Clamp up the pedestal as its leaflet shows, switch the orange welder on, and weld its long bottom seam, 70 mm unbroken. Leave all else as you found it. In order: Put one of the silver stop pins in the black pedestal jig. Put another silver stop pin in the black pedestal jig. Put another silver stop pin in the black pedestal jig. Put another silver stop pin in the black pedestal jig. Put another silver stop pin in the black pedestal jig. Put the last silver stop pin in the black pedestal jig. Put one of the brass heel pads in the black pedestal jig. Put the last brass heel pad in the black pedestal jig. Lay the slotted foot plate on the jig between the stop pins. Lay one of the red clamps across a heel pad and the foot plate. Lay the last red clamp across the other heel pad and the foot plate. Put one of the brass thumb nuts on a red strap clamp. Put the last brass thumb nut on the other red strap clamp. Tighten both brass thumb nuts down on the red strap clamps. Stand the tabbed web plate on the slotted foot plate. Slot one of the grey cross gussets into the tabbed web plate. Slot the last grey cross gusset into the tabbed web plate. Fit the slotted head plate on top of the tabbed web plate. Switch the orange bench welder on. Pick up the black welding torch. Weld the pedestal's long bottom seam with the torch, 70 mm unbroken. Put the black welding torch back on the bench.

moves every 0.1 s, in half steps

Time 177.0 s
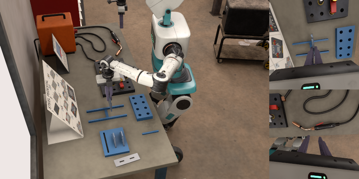C542 R485790748500600500494500600040e534748798 L472808569500600499597501525006e539746533

L501496605e456478520
L499494605e449476527
L499496605
L499496605
L501496605
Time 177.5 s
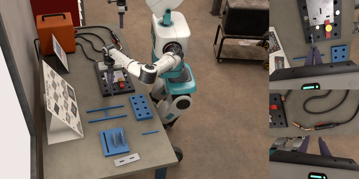C542 R485790748500600500494500600040e534747798 L473807598500600499597500525006e525740542

L501496605e441476551
L501494605
L501494605
L501496605
L498496603e448484572
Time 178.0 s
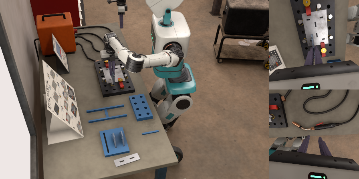C542 R485790748500600500494500600040e534747798 L473807627500600499597500525006e508735559

L498496601e452484575
L500502589e461490568
L501512566e471500553
L500516540e484502531
L500508516e493504511
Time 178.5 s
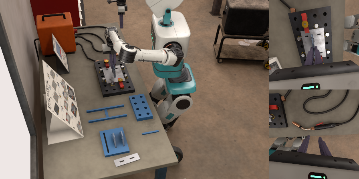C542 R485790748500600500494500600040e534747798 L474809646500600499597500525006e499733575

Le500502500
hold
hold
hold
L500512500
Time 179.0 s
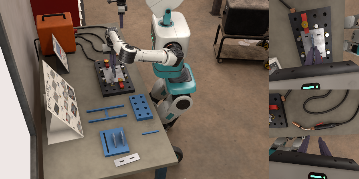C542 R485790748500600500494500600040e534748798 L474810646500600500597500525006e499734575

L500526502
L500526502
L500518500
L500510500
hold
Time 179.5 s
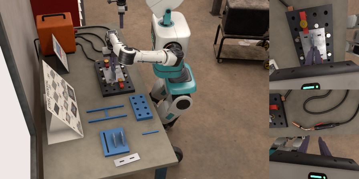C542 R485790748500600500494500600040e534747798 L474815646500600500597500525006e498736576

R500500500
hold
L500504500500500500524
hold
hold
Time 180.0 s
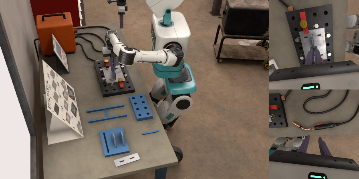C542 R485790748500600500494500600040e534748798 L474815646500600500597500525006e498737576

hold
hold
hold
L502494500
L501464496
